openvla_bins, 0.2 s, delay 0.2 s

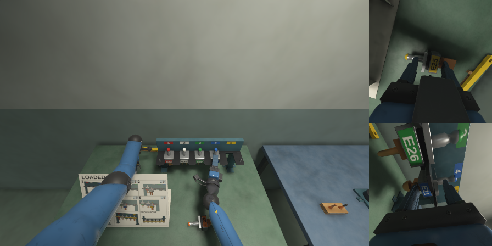R 171 215 825, 22 -66 72, 0 -74 -67, 61. L -325 271 950, -22 76 61, -24 -65 72, 61. Base. Head 0 42. Camera 905, 0 -74 -67

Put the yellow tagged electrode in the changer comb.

128 128 128 128 128 128 165 128 129 129 128 128 128 41 128 128 128 128 128
